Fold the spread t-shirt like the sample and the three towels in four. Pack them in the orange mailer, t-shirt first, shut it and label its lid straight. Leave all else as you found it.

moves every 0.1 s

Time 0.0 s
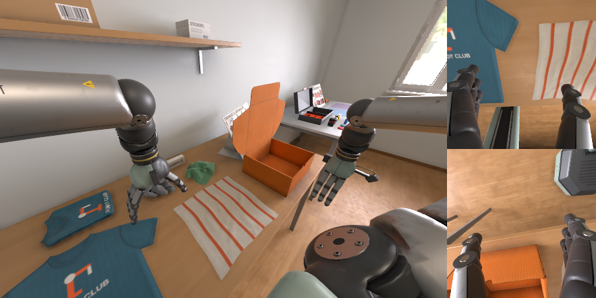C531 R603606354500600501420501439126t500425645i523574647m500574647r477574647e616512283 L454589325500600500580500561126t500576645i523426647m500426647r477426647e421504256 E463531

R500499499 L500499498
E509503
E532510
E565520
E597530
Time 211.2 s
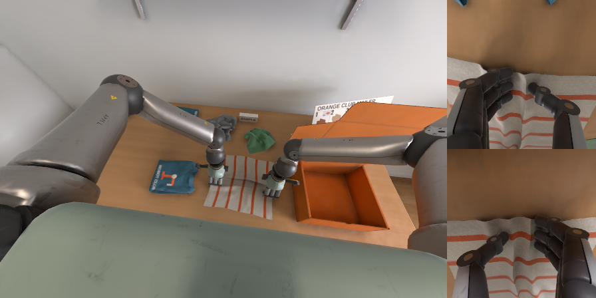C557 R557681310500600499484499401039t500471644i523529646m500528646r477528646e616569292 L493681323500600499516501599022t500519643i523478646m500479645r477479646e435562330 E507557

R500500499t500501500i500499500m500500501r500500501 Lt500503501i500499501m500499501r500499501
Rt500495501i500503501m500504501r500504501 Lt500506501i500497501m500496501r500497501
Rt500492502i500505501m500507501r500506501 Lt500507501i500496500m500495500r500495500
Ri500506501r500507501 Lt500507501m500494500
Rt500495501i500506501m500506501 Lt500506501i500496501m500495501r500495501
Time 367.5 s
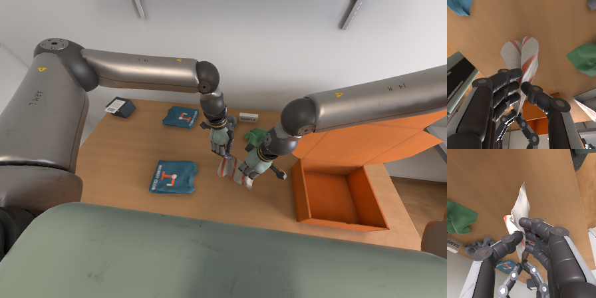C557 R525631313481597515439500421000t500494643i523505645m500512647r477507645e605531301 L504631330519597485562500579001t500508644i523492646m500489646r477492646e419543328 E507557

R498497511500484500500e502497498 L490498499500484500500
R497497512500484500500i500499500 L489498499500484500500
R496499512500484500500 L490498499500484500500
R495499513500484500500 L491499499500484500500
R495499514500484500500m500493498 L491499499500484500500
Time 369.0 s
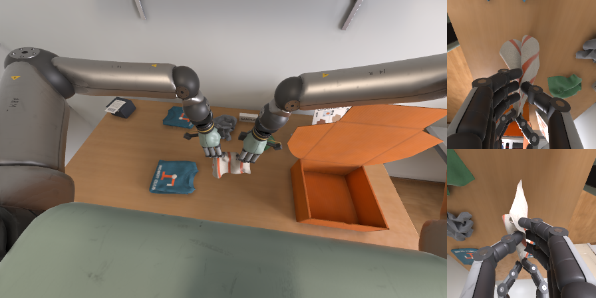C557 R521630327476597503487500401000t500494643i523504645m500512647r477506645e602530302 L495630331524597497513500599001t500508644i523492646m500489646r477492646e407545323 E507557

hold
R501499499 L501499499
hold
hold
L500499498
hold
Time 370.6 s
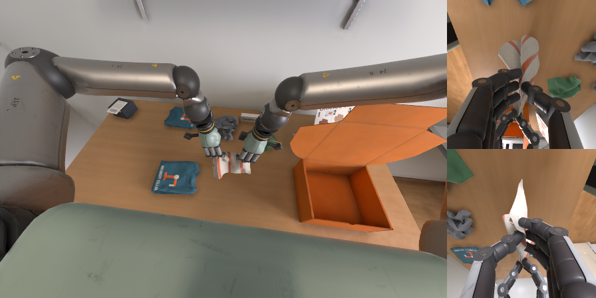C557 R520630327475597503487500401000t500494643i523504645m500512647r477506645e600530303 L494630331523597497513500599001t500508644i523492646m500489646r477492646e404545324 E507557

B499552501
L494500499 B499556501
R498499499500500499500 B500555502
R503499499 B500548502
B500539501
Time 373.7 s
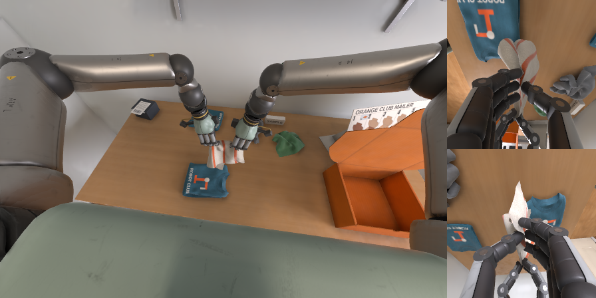C557 R515630341476597501487498401000t500494643i523504645m500512647r477506645e591532308 L489630345523597495513503599001t500508644i523492646m500489646r477492646e406544323 E507557

R487501533499500500500 L488501533499500501500
R488501533499500500500 L488501534
R489502533e469504509 L488501534499500501500
R490503534e468505508 L489503533500500500500
R490504534502501500500e468507507 L490505532502500500500
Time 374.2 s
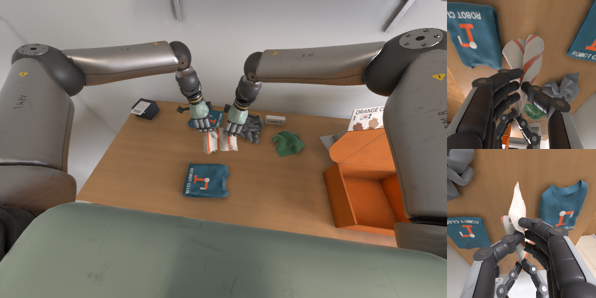C557 R508632363476597498488495401000t500494643i523504645m500512647r477506645e575534313 L482632366522597492513505599001t500508644i523492646m500489646r477492646e411544325 E507557

R490507532503501500500 L489507532503500500500
R490509531503500500500 L490508532503500500500
R492510529 L492510529503500500500
R494510527502500500500 L494510527
R496508520503500500500 L495508520502500500500
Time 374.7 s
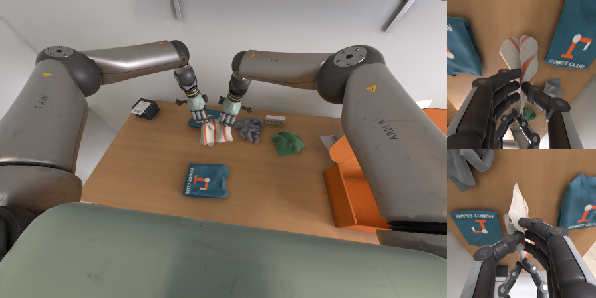C557 R504637379476597501487498401000t500494643i523504645m500512647r477506645e557541315 L477637382522597496513501599001t500508644i523492646m500489646r477492646e419546327 E507557

R497506513 L498506513
R499508504503501500500 L499507504503500500500
R500511496504500500500 L500511497504500500500
R501516491505500499500 L499517492505499500500e489509497
R500520489506500499500 L500521489506499499500e485509496
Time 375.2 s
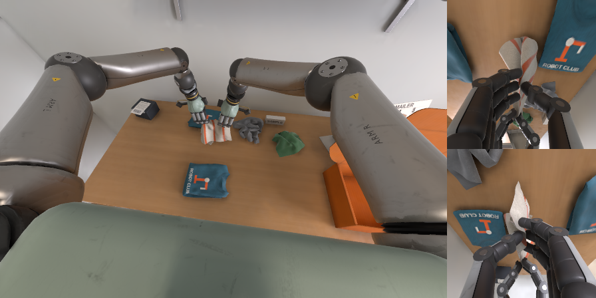C557 R502644383477597507487504401000t500494643i523504645m500512647r477506645e556545316 L476644386523597501513496599001t500508644i523492646m500489646r477492646e418549327 E507557

R499523486505500500500 L499523485505500499500e485512496
R499524482504500500500 L498523483504500500500
R498524479504500500500 L498524480504500500500
R499523478504500500500 L498523478504500499500
R499523477503500500500 L498523477504500499500
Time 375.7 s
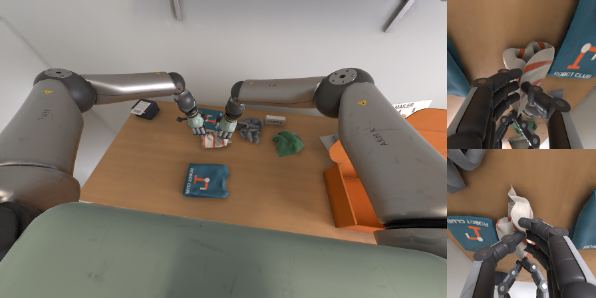C557 R501657374477596515487512402000t500494643i523504645m500512647r477506645e564551316 L474657377524597509513488598001t500508644i523492646m500489646r477492646e408556323 E507557

R498523478503500500500 L498523478
R498522479503500500500 L498523479502500500500
R499523478 L498523479502500500500
R498522477501500500500 L498522477502500500500
R498521476501500500500 L497520476
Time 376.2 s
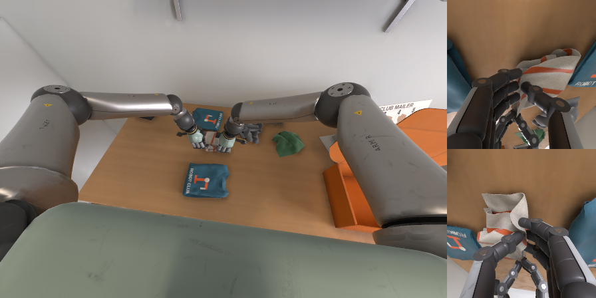C557 R499670362478596519487516402000t500494643i523504645m500512647r477506645e567558315 L473670366524596513513484598001t500508644i523492646m500489646r477492646e402563319 E507557

R498517478 L498517477
R499514480501500500500e500508499 L498515479
R499510483e497505500 L499511483
R499507487 L499507488
R501503493 L500503494
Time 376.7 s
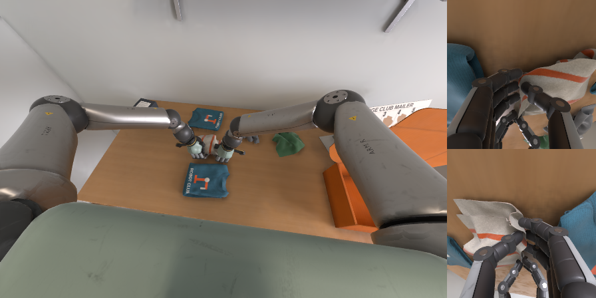C557 R498678353478595520487518402000t500494643i523504645m500512647r477506645e568562315 L472678356524596513513483598001t500508644i523492646m500489646r477492646e398567316 E507557

R501500497 L500500497
R501499499
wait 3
Lt500499500
Rt500499500i500503500m500496498r500502500 Lt500502501i500498501m500501500r500498501
Rt500494501i500506501m500499499r500505501 Lt500505501i500496501m500499500r500496501
Rt500493502i500507501m500500499r500506501 Lt500505501
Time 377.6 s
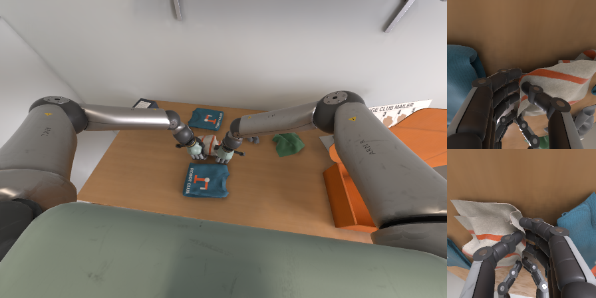C557 R498678353478596520487517402001t500493643i523507645m500511647r477508645e568562315 L472678356524596513513483598003t500509644i523491646m500489647r477491647e398568316 E507557

Rt500493502m500501500 Lt500505501r500497500
Ri500503501 Lt500503500
Rt500495501i500504501m500504501r500504501 Lt500503500i500497500m500497500r500497500
R501498499i500504500m500504500 Lt500504500i500496500m500496500r500496500
Rt500497500r500503500 L501498499t500503500i500497500r500497500
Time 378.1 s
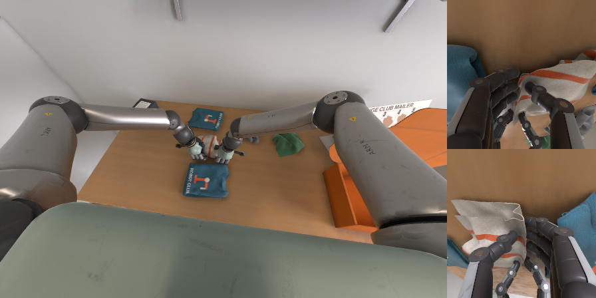C557 R498678353478596520487517402010t500485645i523513647m500513647r477513647e568562315 L472678356524596513513483598009t500514645i523487647m500487646r477487647e398568316 E507557

R500498499t500495500i500505500m500505500r500504500 Lt500505500i500495500m500495500r500495500
Rr500504500 L501498499
Rm500503500
hold
hold
R501498499t500497500i500503500m500503500r500503500 L501498499t500504500i500497500m500497500r500497500
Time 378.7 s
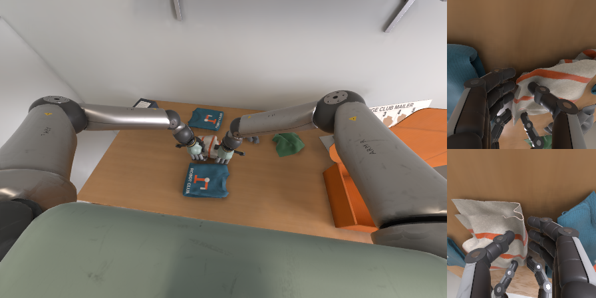C557 R498678353478596520487517402021t500480645i523518647m500518647r477518647e568562315 L472678356524596513513483598020t500519645i523482647m500482646r477482647e398567316 E507557

R501496499 L501496499
R501492499 L500492499i500497500m500497500r500497500
R501489498t500496500i500504500m500504500r500504500 L500488499t500504500i500496500m500496500r500496500
R502486498t500497500i500502500m500502500r500502500 L500485499i500497500m500497500r500497500
R503485499498500501500t500496500i500503500m500503500r500503500 L497485499499500499500t500503500i500497500m500497500r500497500
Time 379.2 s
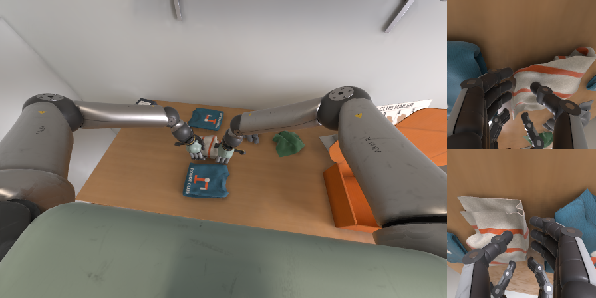C557 R498674352478596520487517402029t500476645i523522647m500523647r477523647e570559315 L471673356524596513513483598029t500524645i523477647m500477646r477477647e397565316 E507557

R506483499497500501500t500498500 L493482501497500499500t500503500i500498500m500498500r500498500e495488499
R508480499497500502500t500497500i500503500m500503500r500503500 L490477502496500499500t500503500i500497500m500497500r500497500e494484499
R511479499496500503500 L487475502495501499500t500503500i500497500m500497500r500497500
R515481499495500503500t500496500i500504500m500504500r500504500 L483474503495501499500t500503500i500497500m500497500r500497500
R519485500495500503500t500498500i500502500m500502500r500502500 L480475504495500498500
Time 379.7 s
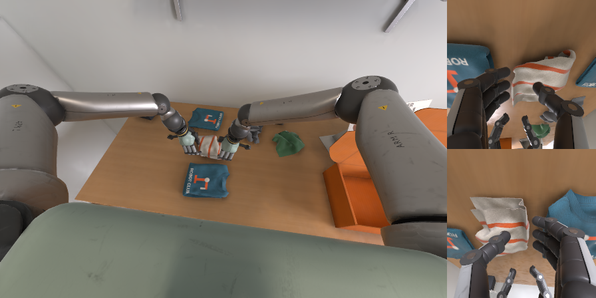C557 R503664352474596513487510401036t500473645i523526647m500526647r477526647e577553314 L465662357527596506513490599037t500528645i523474647m500474647r477474647e391558314 E507557

R523489501496500504500t500497500i500503500m500503500r500503500 L477477504495500497500t500503500i500498500m500498500r500498500
R526492502497499505500 L474479505496500497500i500497500m500498500r500498500
R529494503497499505500t500498500i500502500m500502500r500502500 L473480507496500498500t500502500i500498500m500498500r500498500
R532495504497500504500t500498500i500502500m500502500r500502500 L472483506496500498500t500502500i500498500m500498500r500498500
R533496505498500504500 L473486506497500497500
